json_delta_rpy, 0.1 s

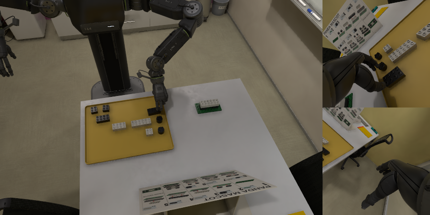R 409 -353 1058, 0 0 -100, 100 0 0, 81, tips 13 -10 103, 18 89 104, 3 90 105, -11 90 102, -24 88 86. L 545 220 823, 0 0 -100, -100 -5 0, 39, tips 13 -13 104, 20 -65 105, 5 -65 105, -8 -34 56, -18 -33 50. Base. Camera 1183 98 1709, -57 12 -81, 20 98 1

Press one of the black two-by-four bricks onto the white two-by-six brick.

{"left": {"position": {"x": -0.3, "y": -3.9, "z": -0.4}}}
